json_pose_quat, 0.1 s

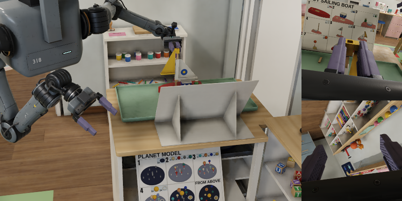R 506 -47 1045, 77 32 -54, -16 93 32, 94. L 101 676 1004, 86 -51 0, -51 -86 0, 23. Base. Camera 1474 -658 1746, -67 57 -48, 65 76 0
{"right": {"position": [0.506, -0.047, 1.045], "rotation": [0.441, 0.000, 0.879, 0.183], "gripper": 0.094}, "left": {"position": [0.101, 0.676, 1.004], "rotation": [0.187, 0.682, -0.188, 0.682], "gripper": 0.023}, "base": [0.000, 0.000, 0.000]}

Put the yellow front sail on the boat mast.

{"right": {"position": [0.506, -0.048, 1.045]}, "left": {"position": [0.101, 0.676, 0.994], "rotation": [0.186, 0.682, -0.188, 0.682], "gripper": 0.000}}
